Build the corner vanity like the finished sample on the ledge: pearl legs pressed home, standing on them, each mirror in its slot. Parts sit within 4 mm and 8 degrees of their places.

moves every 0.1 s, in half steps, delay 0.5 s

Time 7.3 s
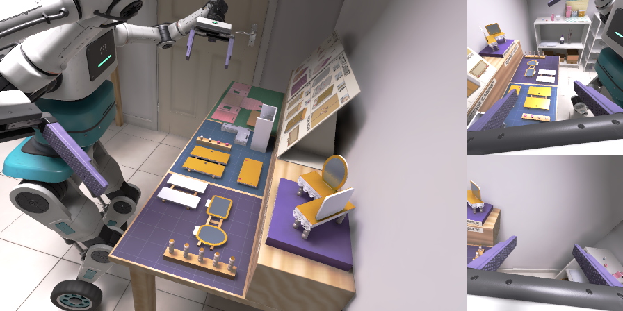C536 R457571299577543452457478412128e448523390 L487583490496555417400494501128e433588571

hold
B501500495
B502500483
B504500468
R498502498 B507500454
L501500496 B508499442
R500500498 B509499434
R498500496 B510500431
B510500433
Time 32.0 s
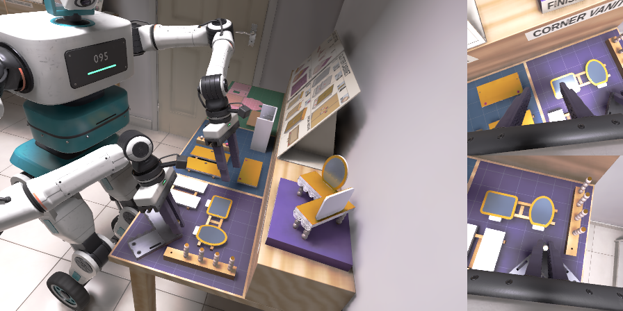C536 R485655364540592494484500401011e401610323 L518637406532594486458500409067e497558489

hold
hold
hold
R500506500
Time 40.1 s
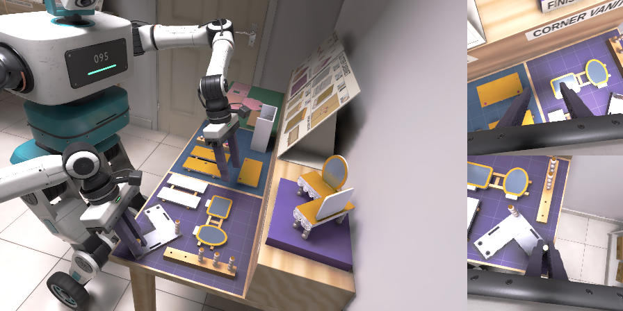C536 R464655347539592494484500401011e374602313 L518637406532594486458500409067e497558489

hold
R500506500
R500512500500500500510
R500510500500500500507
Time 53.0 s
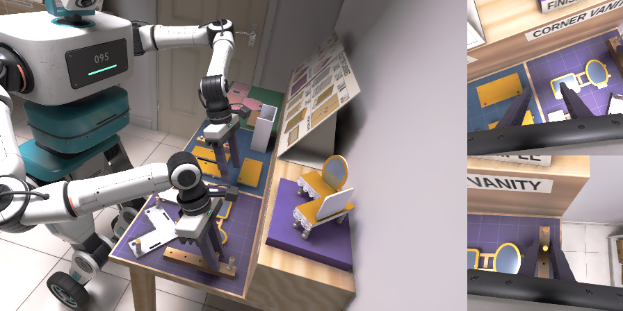C536 R512653341537592487467500405026e416605329 L518637406532594486458500409067e497558489

hold
hold
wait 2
R500476500
R496452499
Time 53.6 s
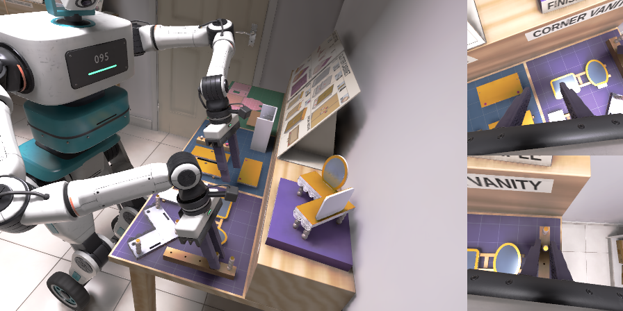C536 R512653341537592487467500405012e416605329 L518637406532594486458500409067e497558489

R476442499
R449446498
R425466497
R409488497
R401502498
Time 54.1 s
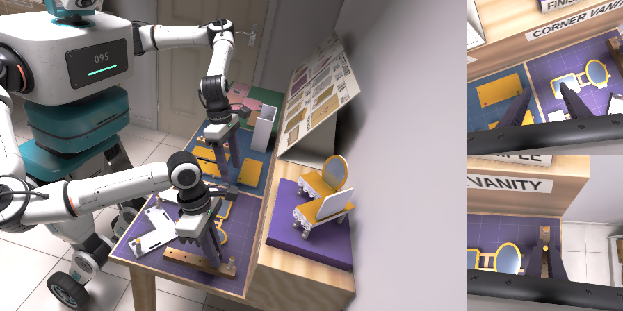C536 R512652341537592487467500405011e417604329 L518637406532594486458500409067e497558489

R399506497
R399508499
R399508499
R401510500
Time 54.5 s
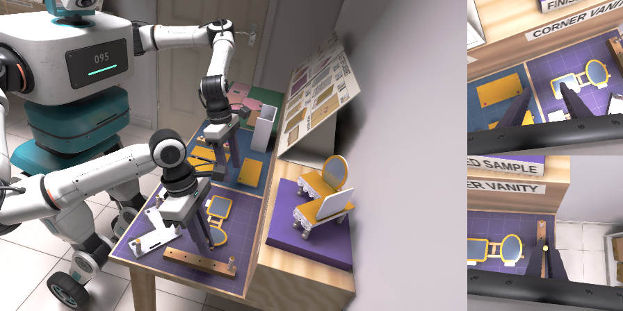C536 R505641341537592487467500405011e410601323 L518637406531594486458500409067e497558489

R409510501
R428512505
R450512506
R474508505
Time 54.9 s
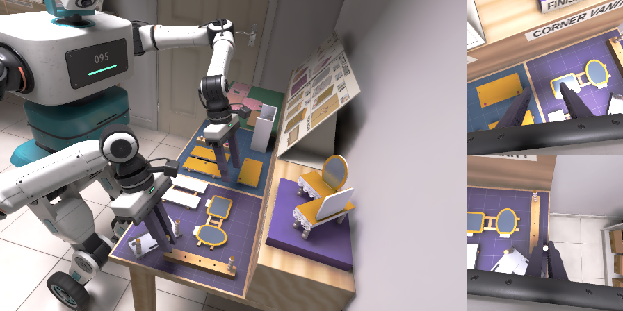C536 R480641340538592487467500405011e392601315 L518637406531594486458500409067e497558489

hold
hold
R500500500
R501500504
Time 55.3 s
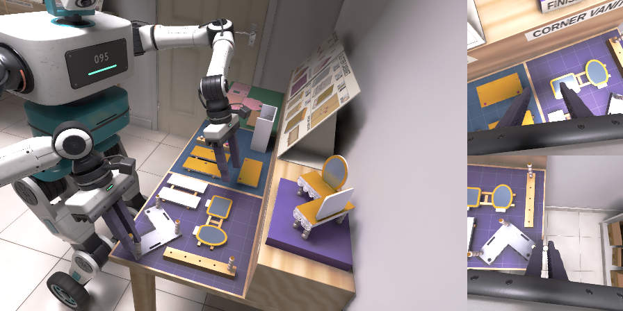C536 R461643340537592487467500405011e373597312 L518637406531594486458500409067e497558489

R503506524
R508514545
R510522549
R507528541
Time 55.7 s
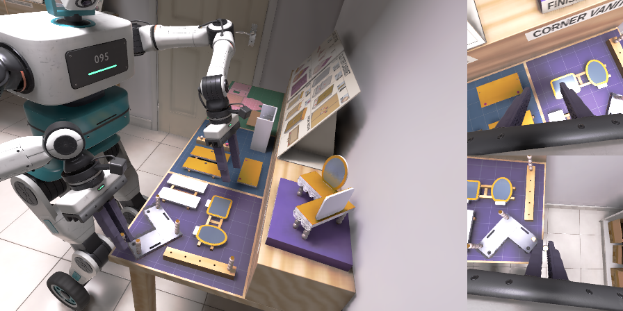C536 R458644341537592487467500405011e370596311 L518637406532594486458500409067e497558489

R503534524
R501532510
R500526502
R500520500
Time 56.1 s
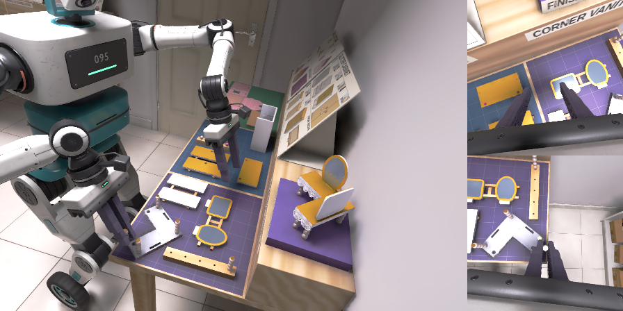C536 R458645345537592487467500405011e374599312 L518637406532594486458500409067e497558489

hold
hold
hold
R500508500
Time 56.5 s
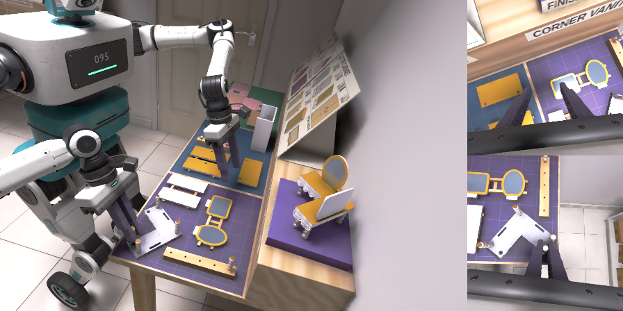C536 R460651352536592487467500405011e378604314 L518637406532594486458500409067e497558489

R500518500
R500520500
R500528500
R500528500
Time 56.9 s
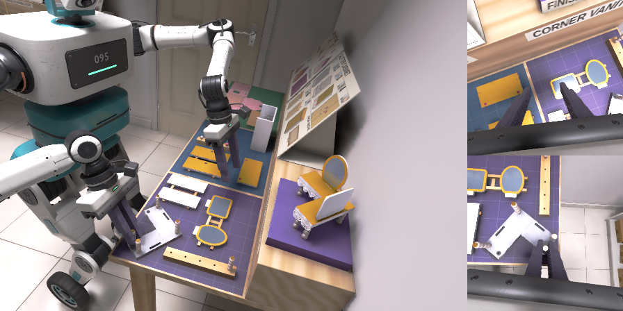C536 R460655352537592487467500405011e377605314 L518637406532594486458500409067e497558489

hold
R500518500
R500508500
R500498500
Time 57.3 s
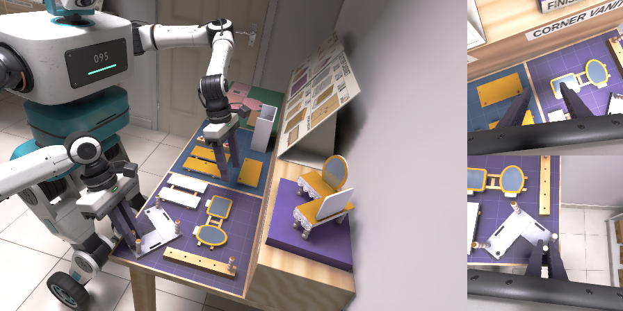C536 R460655352538592487467500405011e377605315 L518637406532594486458500409067e497558489

R500490500
R500488500
R500494500
hold
hold
